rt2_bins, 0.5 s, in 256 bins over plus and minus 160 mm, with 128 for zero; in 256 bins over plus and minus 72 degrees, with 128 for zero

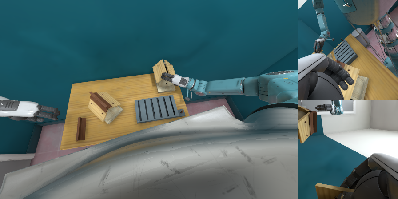R 448 -221 140, 78 49 -40, -1 65 76, 3, tips 15 38 124, 20 56 126, 4 57 125. L 327 338 239, 0 0 -100, 10 99 0, 38, tips 15 -20 124, 21 -73 125, 4 -73 125. Base. Camera 95 -18 651, 42 -13 -90, -29 -96 0

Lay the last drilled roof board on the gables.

0 129 131 131 128 128 128 255 128 128 128 128 128 128 128 128 128 128 128 128 128 128 128 154 128 128 128 128 128 128 128 128 128 128 128 128
